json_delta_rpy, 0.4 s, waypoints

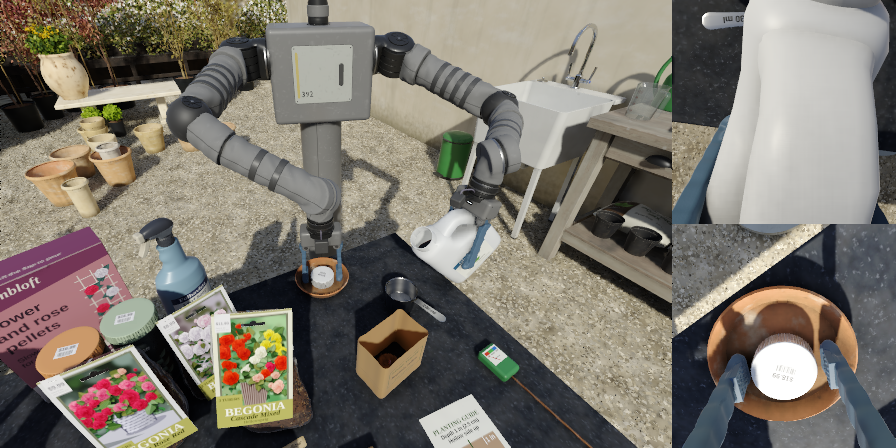R 530 -69 25, 0 0 -100, 8 100 0, 74. L 591 258 118, 7 -23 -97, -95 -32 0, 89. Camera 1159 -130 658, -80 13 -59, 16 99 0

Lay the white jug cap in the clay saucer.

{"right": {"position": {"x": -0.8, "y": -0.4, "z": 20.0}, "rotation": {"roll": 0.0, "pitch": -0.1, "yaw": 0.0}}, "left": {"position": {"x": -0.4, "y": 1.7, "z": 1.7}, "rotation": {"roll": 1.7, "pitch": 0.5, "yaw": 0.0}, "grip": 0.65}}
